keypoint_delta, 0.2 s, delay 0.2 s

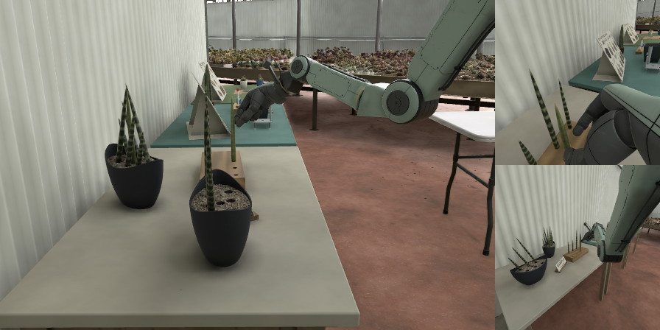R -32 257 1327, -64 74 -18, -28 0 96, 11, tips 20 35 148, 21 77 150, 8 52 89, -14 49 80. Base. Camera 437, -1 29 96, 100 2 0

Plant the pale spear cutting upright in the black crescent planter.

R485510495497499507501499493t499505500i500493500m500500499r500500499
